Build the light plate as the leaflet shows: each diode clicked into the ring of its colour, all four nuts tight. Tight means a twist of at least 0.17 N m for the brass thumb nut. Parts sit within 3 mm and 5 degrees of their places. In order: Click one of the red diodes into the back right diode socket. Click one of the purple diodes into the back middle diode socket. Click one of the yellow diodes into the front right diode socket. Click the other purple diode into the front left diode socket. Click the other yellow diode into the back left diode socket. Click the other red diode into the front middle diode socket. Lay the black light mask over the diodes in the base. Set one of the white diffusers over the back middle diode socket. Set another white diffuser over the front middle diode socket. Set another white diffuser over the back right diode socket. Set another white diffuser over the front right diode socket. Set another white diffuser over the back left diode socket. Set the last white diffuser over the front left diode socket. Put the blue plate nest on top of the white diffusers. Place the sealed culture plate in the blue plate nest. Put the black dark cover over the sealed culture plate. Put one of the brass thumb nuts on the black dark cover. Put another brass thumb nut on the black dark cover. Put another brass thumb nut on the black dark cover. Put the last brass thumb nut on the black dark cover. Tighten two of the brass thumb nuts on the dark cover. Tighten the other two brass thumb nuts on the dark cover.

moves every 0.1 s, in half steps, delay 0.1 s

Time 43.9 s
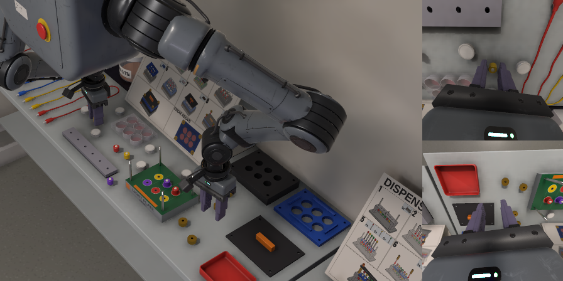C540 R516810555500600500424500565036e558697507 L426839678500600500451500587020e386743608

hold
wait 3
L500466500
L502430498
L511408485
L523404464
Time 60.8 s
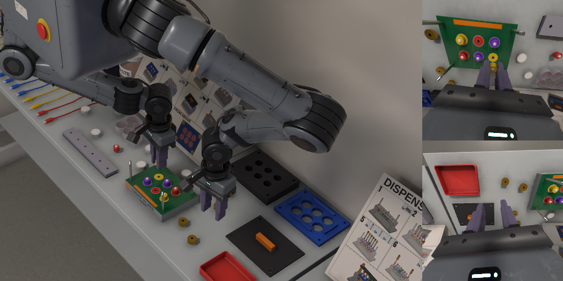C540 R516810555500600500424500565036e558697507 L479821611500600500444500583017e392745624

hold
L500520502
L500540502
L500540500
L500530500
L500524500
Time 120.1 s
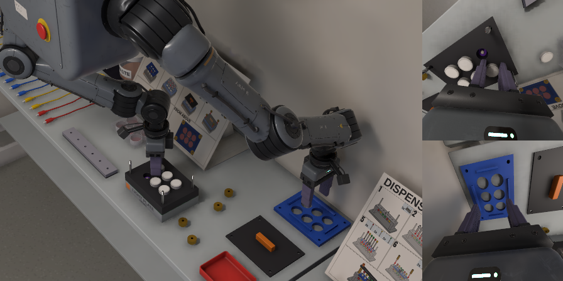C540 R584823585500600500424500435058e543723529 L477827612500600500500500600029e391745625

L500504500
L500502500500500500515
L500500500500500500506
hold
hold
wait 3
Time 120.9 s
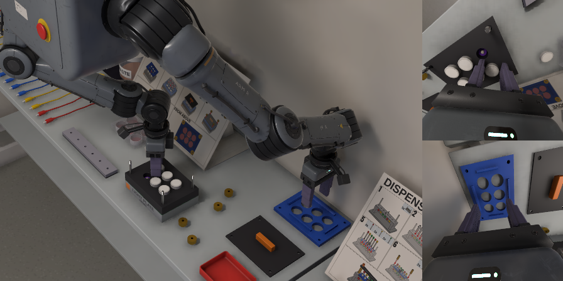C540 R584823585501600500424500435058e543723529 L477827612500600500500500600035e391745625

hold
L500496500
L500468500
L497438507500504500510
L492428530500518500500
L486436560500534500500
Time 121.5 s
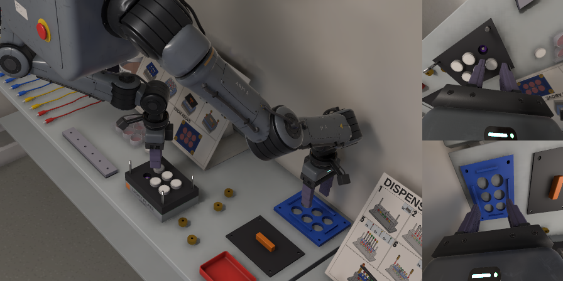C540 R584823585500600500424500435058e543723529 L477820612500600500501500600035e389745626

L481462592500550500500
L475490612502562500500
L473508614502568500500
L475524605500564502500
L481558576500542502500
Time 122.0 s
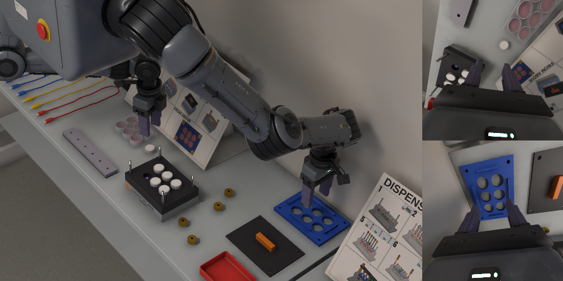C540 R584823585500600500424500435058e543723529 L470812640501600500554500584045e383744619

L489588545502518500500e510504537
L494590522502506500500
L499572506
L500540502
hold
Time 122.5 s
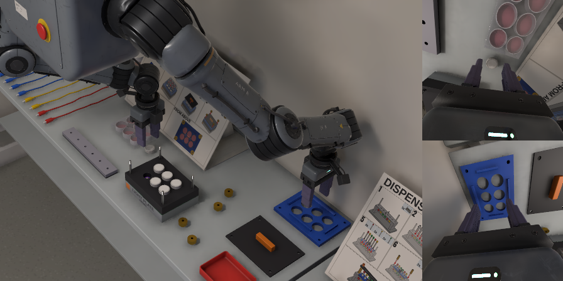C540 R584823585501600500424500435058e543723529 L469833649500600500565500576045e387745626

L500500498
hold
hold
hold
L500514500
L500528500
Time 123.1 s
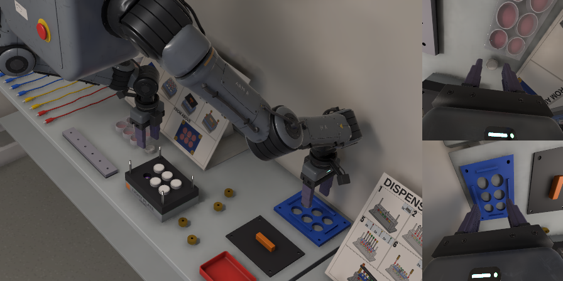C540 R584823585500600500424500435058e543723529 L468833648501600500565499576045e387745626

L500532502
L500526502500500500460
L500516500500500500460
L500504500500500500460
L500500500
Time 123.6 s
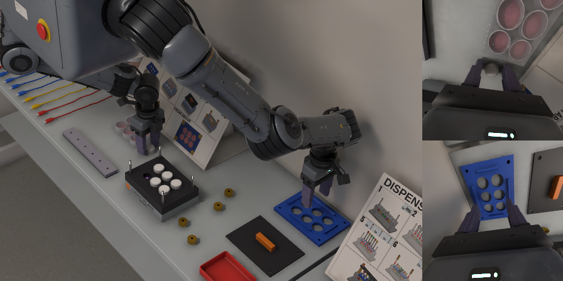C540 R584823585501600500424500435058e543723529 L469840649500600500565500576045e390745629

hold
L500500500500500500465
hold
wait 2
L500470500
L502436500
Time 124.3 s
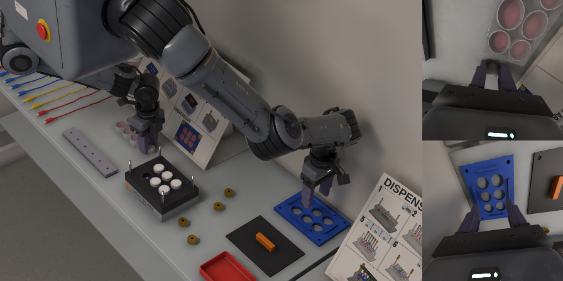C540 R584823585501600500424500435058e543723529 L468840649500600500565500576028e390745629

L502412500
L501400496498498500500
L499400478498492502500
L499412455500482502500
L500446424500466502500
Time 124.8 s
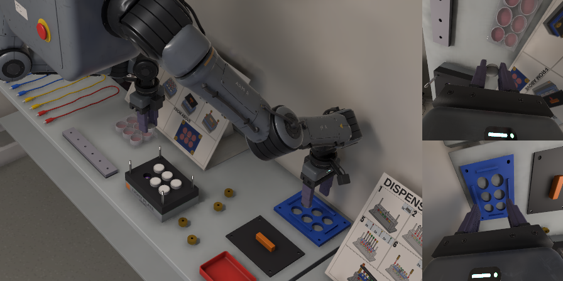C540 R584823585500600500424500435058e543723529 L469816647500600500563500578028e385744619

L501478400500452500500
L502496387500446500500
L502502387498446500500
L502508387498446500500
L500514396498450500500
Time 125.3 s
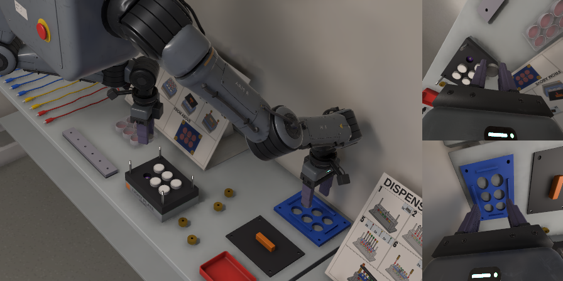C540 R584823585500600500424500435058e543723529 L469809624500600501530499596028e380743626

L498526435498468500500
L498536472
L500528492
L499512496
hold
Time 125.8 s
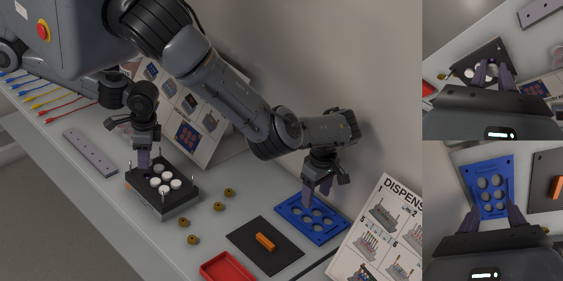C540 R584823585501600500424500435058e543723529 L469816605499600500500500600028e384744629

L500500500
hold
hold
L502520502502500500500
L502538502
L502536502
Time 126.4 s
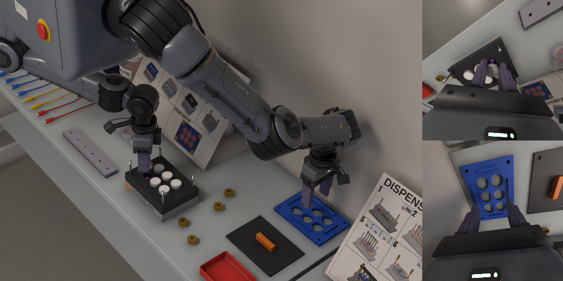C540 R584823585501600500424500435058e543723529 L469819605499600501501499600028e384744629

L500528502500500498500
L500522502
L500520500
L500516500
L500514500
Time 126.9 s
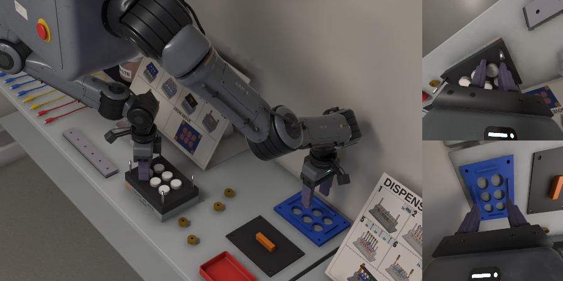C540 R584823585501600500424500435058e543723529 L470826605500600500500500600028e386744628

L500508500
hold
hold
R502526498
R503552497
R500556500500502502500
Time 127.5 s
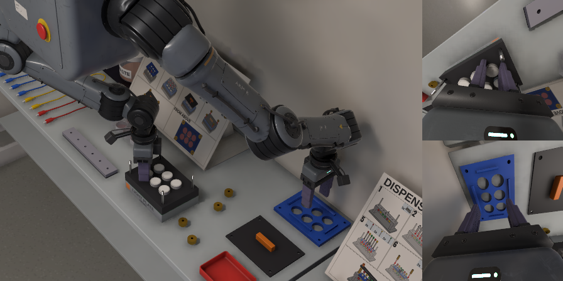C540 R584826585501600500424500435058e543723530 L470827606500600500501500600028e386744628

R502548500
R502538500
R500528500500500498514
R502514500
R502504498
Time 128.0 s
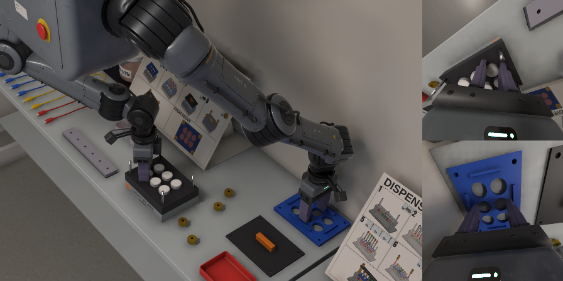C540 R584838585500600500423500436058e541724541 L470827606500600500501500600028e386744628

hold
R500500500
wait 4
L500504500
L502502502502500500514
L502500502502500500507
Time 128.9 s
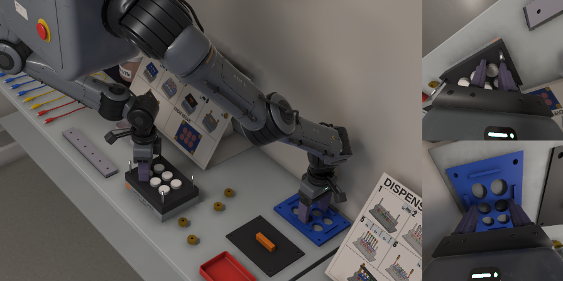C540 R584839584500600500423500436067e541724542 L470827606500600500501500600028e386744628

hold
hold
R500496500 L500496500
R500474500 L500466500
R502448500 L499436506500502500540
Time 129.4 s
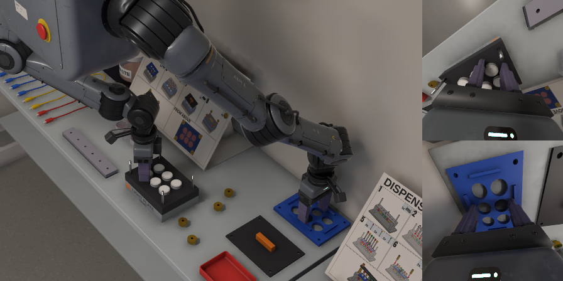C540 R584838584500600500423500436067e541724541 L470826606500600501501499600035e386744628

R504434499 L492428539500514500540
R500432500 L485436575500530500540
R499430504 L477462603500542502540
R498432502 L476488616500548502540
R488436503 L475502624500550500537
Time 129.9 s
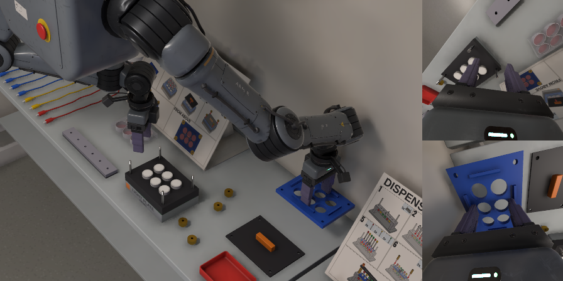C540 R584820585501600500423500436067e544723528 L466810623500600500525499597064e377742626

R467446509 L474502626500550500500
R440468517 L471502625502548502500
R421490521 L473506622502548502500
R411500525 L474524616500546502500
R411500525 L478542599500540500500
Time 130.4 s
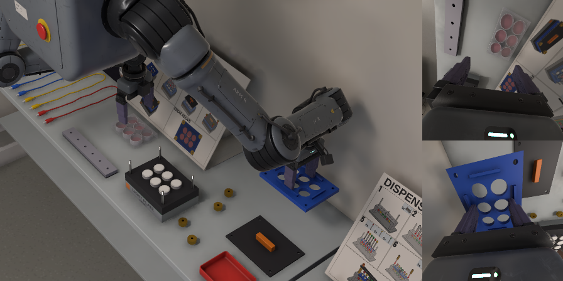C540 R572810587501600500423500436067e542724522 L460811654500600500563500578094e383743612

R413500525e480516502 L489556562502524500500
R411500525e497502505 L495560524
R413498523e512492510 L499538504
R415498522e517488515 L500512500
R413500523e517486523
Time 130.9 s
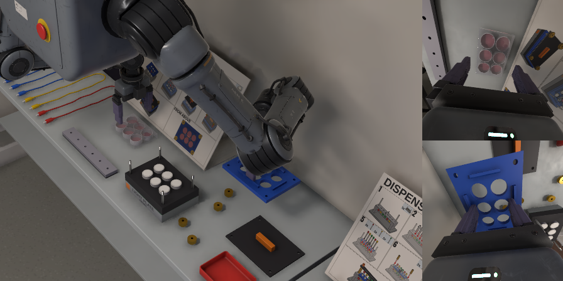C540 R545810595501600500423500436067e539727523 L456824668500600500577500564094e386744622

R411500523e515486532 L500500500500500500500
R411498523e514488538
R413498523e514488546 L502500500
R413498525e510488555
R413498525e500494557
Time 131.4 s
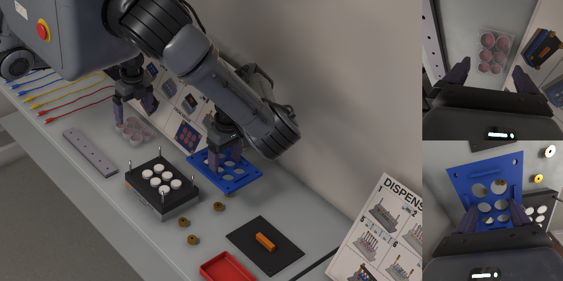C540 R523810600501600500423500436067e543723531 L456824668500600500577500564094e386744622

R411498523e493498561
R411498523498500502500e489498564
R421498523e489492566
R434498518e492488559
R459498511500500500500e493494536
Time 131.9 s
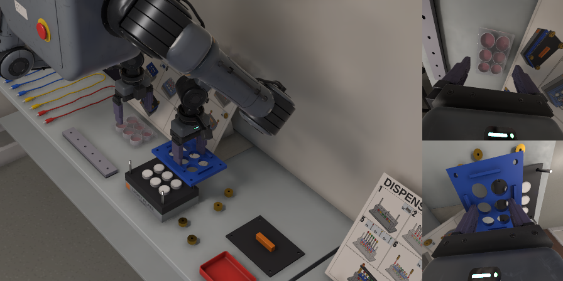C540 R498810607500600500423500436067e541722548 L456824668500600501577500564094e386744622

R482500504e497500513
hold
hold
hold
R481500490
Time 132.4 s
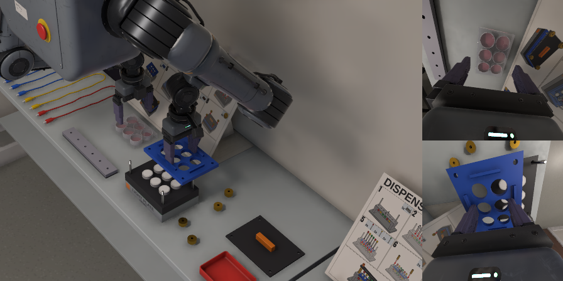C540 R494810608500600500423500436067e540721553 L457824668500600500577500564094e386744622

R463500479
R454502475502500500500
R456502477
R462504477500502500500
R472506483
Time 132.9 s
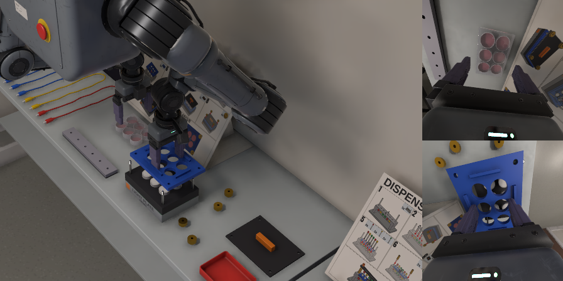C540 R484811603500600501423500436067e537724552 L456824668500600500577500564094e386744622

R484510491
R496514499
R500514500
R500514500
R500516500
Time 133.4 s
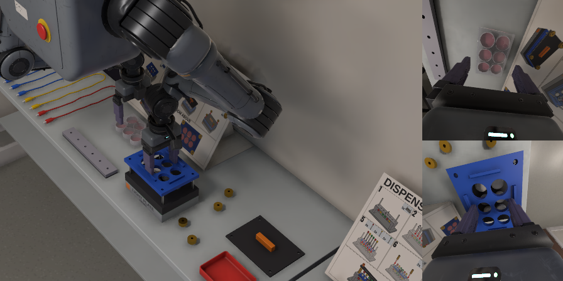C540 R481814601500600500423500437067e534727552 L457824668500600500577500564094e386744622

R500514500
R500510500
R500510500
hold
R500510500503500497500
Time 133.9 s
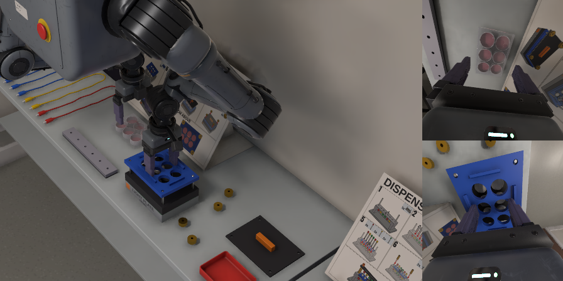C540 R481815601499600499423498437066e534727551 L457824668500600500577500564094e386744622

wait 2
R500506500
R500502500
R499502496
R499502494
R500502500
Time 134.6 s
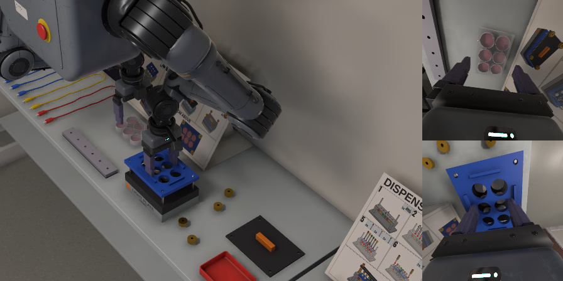C540 R481815601499600500423499437066e534727551 L457824668500600501577500564094e386744622

R500500508
R503500505
R506498501
R500498500
R492500500
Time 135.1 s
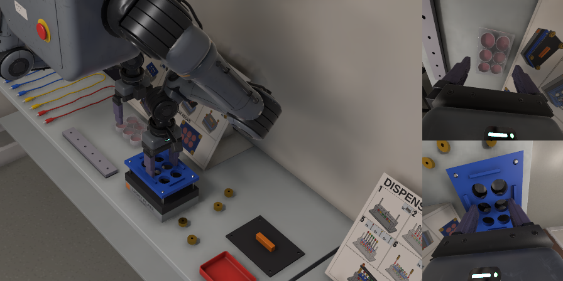C540 R482816601500600500423500436066e534727551 L456824668500600500577500564094e386744622

R494500501500498500500
R500500500
R500500502500500500500
R500500500500504500500
R500500500
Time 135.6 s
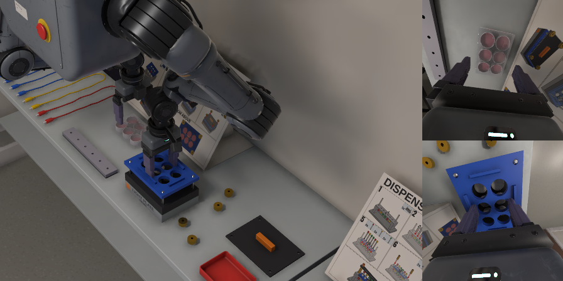C540 R481816601500600500423500437066e534727551 L457824668500600500577500564094e386744622

R500500500500500502500
R500502500500498500500
R500502500
hold
R500500500
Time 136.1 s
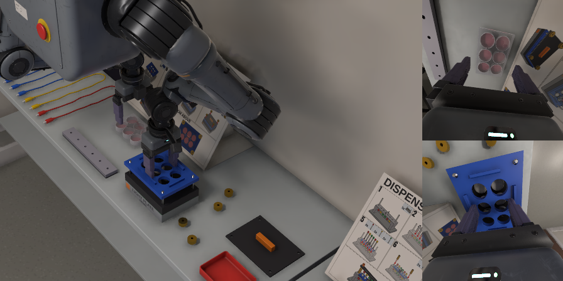C540 R481817601500600500423500436066e534727551 L456824668500600500577500564094e386744622

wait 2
R500514500
R500528500
R500528500
R500520502
R500518502
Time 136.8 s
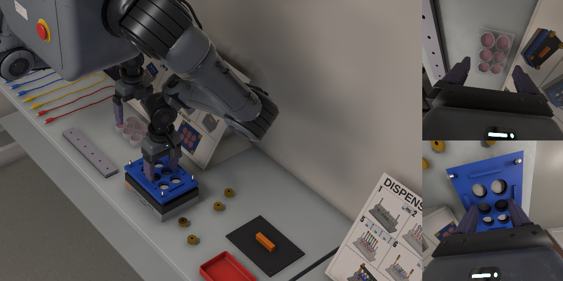C540 R481821601500600500423500436066e533728551 L456824668500600500577500564094e386744622

R500516500
R500508500
hold
hold
L498526500
L496550501
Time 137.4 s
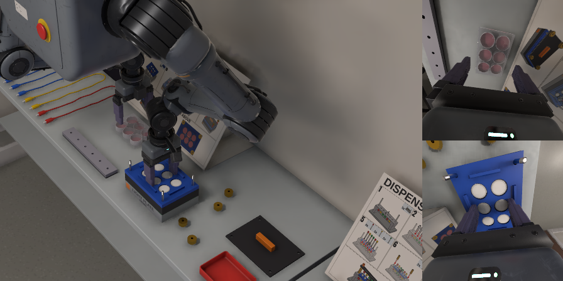C540 R481824601500600500423501436066e532729550 L457824668500600500577500564094e386744622

L497554503e503500524
L498548500e508500517
L500538498e506500517
L498528502500502500460
L500516500500502500460
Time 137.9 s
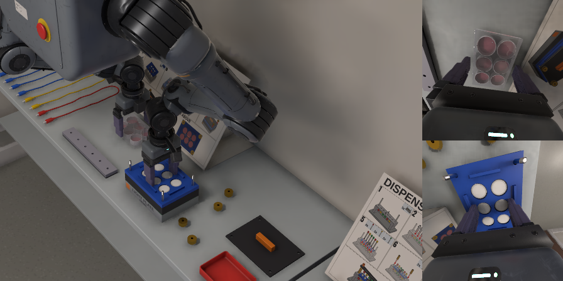C540 R481824601500600500423501436066e532728550 L456837668500600500577500564094e386744628

L500504500500500500460
hold
hold
L498500500500500500490
L498500500500500500490
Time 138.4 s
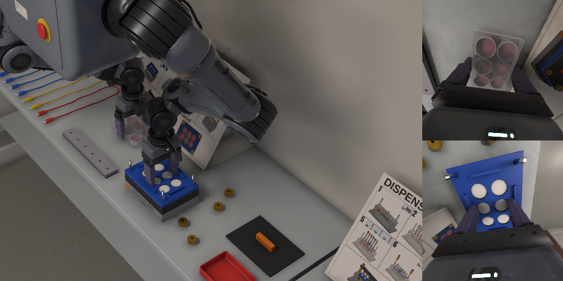C540 R481824601500600500423501436066e532728550 L456839668500600500577500564085e386744629

L500500500500500500490
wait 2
R500502500
R498500500500500500490
R498498502500500500490
R498498502500500500490
hold
R502496500 L498496502
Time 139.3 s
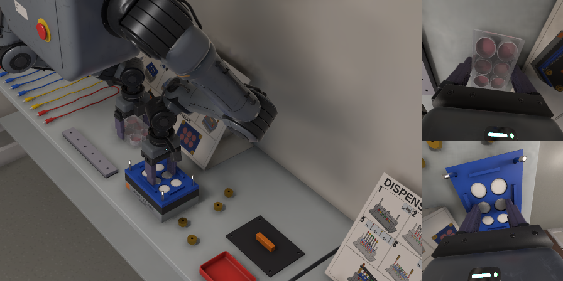C540 R481824601500600500423500436056e532728551 L456839668500600500577500564085e386744629

R502472498e511492502 L498474502
R507446494500500500480e520486500 L500452500
R533438481 L503440493
R561448462 L505436485
R585470447 L513438466
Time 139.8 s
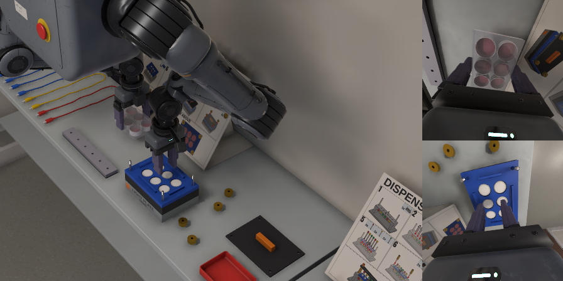C540 R486813598500600501423501436036e537726549 L456828667500600500577500564085e385744625

R594492441 L520442449
R597502438 L524446438
R598502440 L523448436
R598500440e537448416 L526458429
R595500439e530446422 L529470424
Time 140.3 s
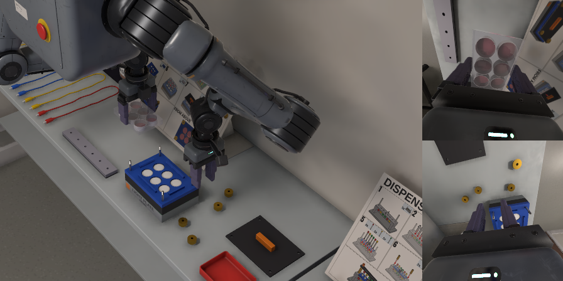C540 R512811582500600500423500436036e550715527 L462813652500600500577500564085e383743615

R598502440 L528484420
R598502440 L530494418
R598502440 L530500418
R596506441500498500500 L530500418
R583528448 L530500418
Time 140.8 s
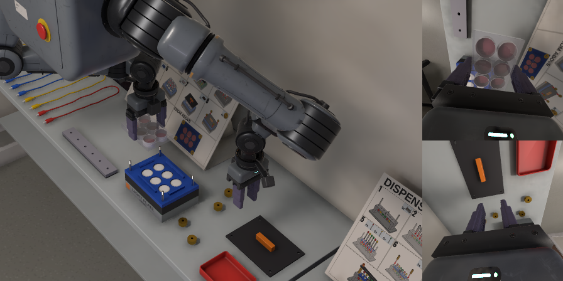C540 R539811566500600500423500436036e556701507 L470810630500600501577500564085e382743620

R567552459 L530500418
R538562476 L530500420
R512556491 L530498420
R500532500 L525498427
R500510502 L520500441
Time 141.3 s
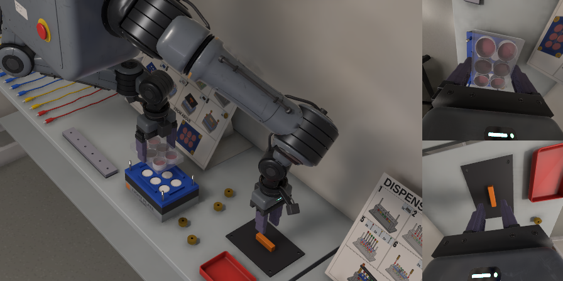C540 R551823558500600500423500436036e554702503 L478810610500600501577500564085e390745627

R500500500 L515500464
L507498484
hold
hold
hold
L502518502
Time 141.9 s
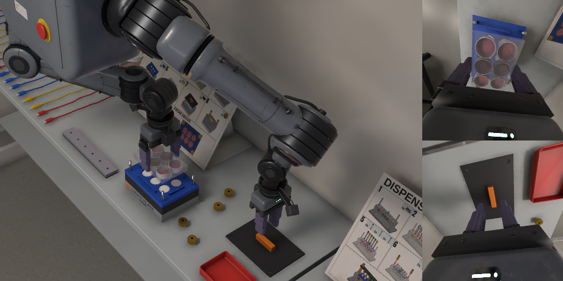C540 R551825558500600500423500436036e554703504 L481810601500600500577500564085e395746626

L503538503500502500500
L503540503
L500534500
L500528500
L500524502
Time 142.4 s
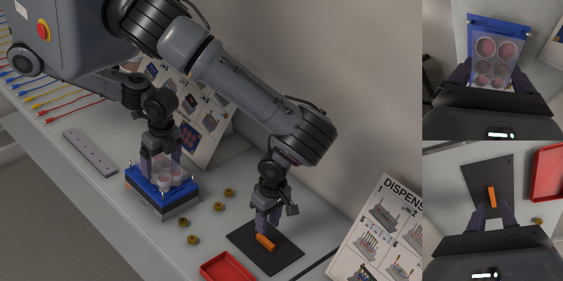C540 R551825558500600500423500436036e554703504 L481818601500600500578500563085e397746628

L500520500
L500514498
L500510502
hold
hold
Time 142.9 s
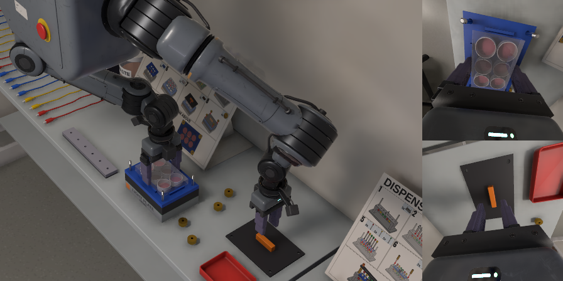C540 R551825558500600500423500436036e554703504 L481822601500600500578500563085e398746629

R502526500e499510516
R502552498498502500500
R500556500
R500546498
R502536500
